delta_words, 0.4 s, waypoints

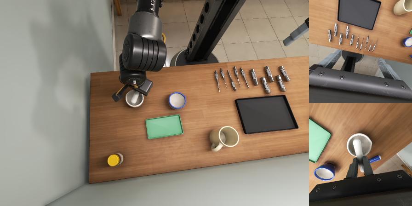R -39 554 239, 1 99 12, -88 -5 47, 17. L 492 336 326, 0 100 0, -99 0 -12, 110. Camera 647, 5 95 31, 100 -5 0

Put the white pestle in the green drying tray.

R right 62 up 26 near 58 tipnear 7 cw 21 tipleft 16 close 17 L right 1 tipaway 0
